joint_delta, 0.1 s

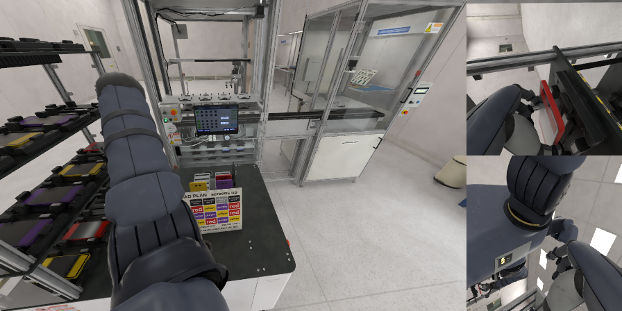R joints 27 82 -47 132 6 77 36, 227 -143 354, -14 98 -15, -59 4 80, 70, tips 15 -12 123, 15 101 125, 6 43 74, -10 40 66, -21 39 60. L joints -7 119 -97 66 82 -13 55, -68 933 265, -75 28 -60, -35 -94 0, 45, tips 16 -9 125, 15 -93 126, 7 -45 63, -10 -42 56, -22 -41 51. Torso joints 763. Base. Head 57 34. Camera 98 75 643, 45 69 -57, 84 -54 0

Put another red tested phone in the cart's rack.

R500500500498500502500499t500500501i500504498m500500500r500500500l500500500 L507492485484517509483485t500476497i501525500m500500500r500501500l500500501 B500500500
